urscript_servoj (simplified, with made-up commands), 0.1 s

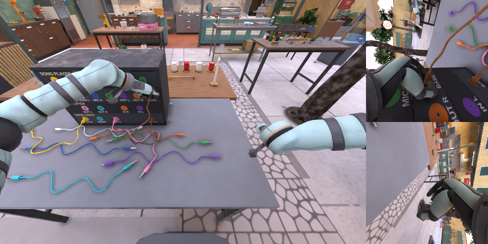R joints 115 81 -122 133 64 -90 106, 478 -332 118, 7 -53 -85, 100 4 6, 14, tips 14 21 90, 14 58 91, 5 37 62. L joints 83 59 -59 81 120 -58 -51, 654 151 201, 53 -4 -85, 0 100 -5, 15, tips 15 -21 90, 14 -59 91, 5 -38 57. Torso joints 201. Base. Head 0 35. Camera 175 0 524, 70 0 -71, 0 -100 0
right: servoj([2.0021, 1.4060, -2.1365, 2.3158, 1.1084, -1.5686, 1.8499])
right: rq_move(211)
right: set_thumb([0.014, 0.021, 0.090])
right: set_index([0.014, 0.058, 0.091])
right: set_middle([0.005, 0.037, 0.062])
left: servoj([1.4523, 1.0272, -1.0277, 1.4127, 2.0939, -1.0092, -0.8830])
left: rq_move(208)
left: set_thumb([0.015, -0.021, 0.090])
left: set_index([0.014, -0.059, 0.091])
left: set_middle([0.005, -0.038, 0.057])
set_torso([0.201])
set_base([0.000, 0.000, 0.0000])
set_head([0.0000, 0.6092])

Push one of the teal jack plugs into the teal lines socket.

right: servoj([2.0024, 1.4064, -2.1366, 2.3170, 1.1084, -1.5695, 1.8507])
right: rq_move(210)
right: set_index([0.014, 0.058, 0.092])
right: set_middle([0.005, 0.036, 0.062])
left: servoj([1.4669, 1.0602, -1.0241, 1.4592, 2.0986, -1.0210, -0.8438])
left: rq_move(212)
left: set_index([0.014, -0.057, 0.092])
left: set_middle([0.005, -0.037, 0.061])
set_head([-0.0021, 0.6084])
